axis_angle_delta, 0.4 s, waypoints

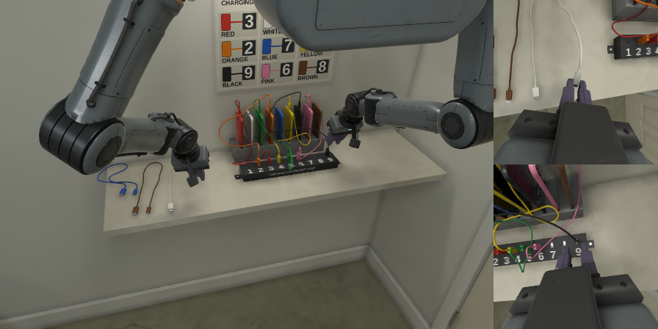R 413 -243 888, 52 2 -86, 3 -100 0, 21. L 342 225 877, 41 -24 -88, -27 -95 13, 11. Base. Camera -553 337 1514, 80 -23 -56, -27 -96 1

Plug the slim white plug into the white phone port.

right position: -2.5 1.7 8.3; rotation: 0.04 -0.34 0.94 11.3
left position: 1.7 -3.1 2.0; rotation: -0.38 -0.87 -0.32 17.8; gripper: 0.0
base: 0.0 0.0 0.0
